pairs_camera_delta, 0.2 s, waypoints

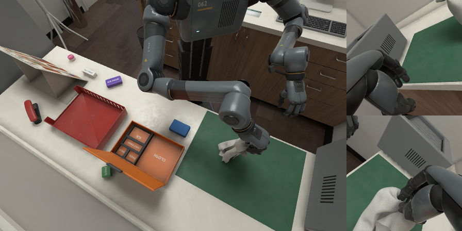R 278 97 607, 5 45 89, 90 36 -24, 0, tips 17 46 120, 25 60 125, 6 59 124, -13 54 121. L 493 -28 739, 6 60 80, -11 -79 60, 32, tips 17 -23 123, 26 -71 125, 6 -71 124, -15 -71 121. Base. Camera 800, -5 -45 -89

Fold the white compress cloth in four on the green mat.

R: position x=+32 y=+20 z=+19 rotation rx=-0.4 ry=+0.3 rz=+0.0 thumb thumb_x=+5 thumb_y=+26 thumb_z=-14 index index_x=-2 index_y=-21 index_z=-9 middle middle_x=+0 middle_y=-11 middle_z=-5 ring ring_x=+0 ring_y=+0 ring_z=+0 | L: position x=+0 y=+0 z=+0 rotation rx=+0.0 ry=-0.1 rz=+0.0 grip=+1 thumb thumb_x=+0 thumb_y=+0 thumb_z=+0 index index_x=+0 index_y=+1 index_z=+0 ring ring_x=+0 ring_y=+1 ring_z=+0 | base forward=+0 left=+0 turn_left=+0.0
